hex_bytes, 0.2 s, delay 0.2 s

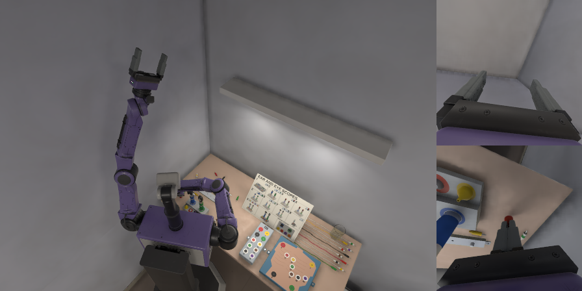R -282 1528 952, 4 95 29, -99 0 14, 4. L -238 418 831, 38 -87 30, 66 48 57, 94. Base. Camera 1577, -1 73 68, 100 1 0

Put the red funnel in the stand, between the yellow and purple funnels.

91A7986B683380089BF01800800800800800800000800800800
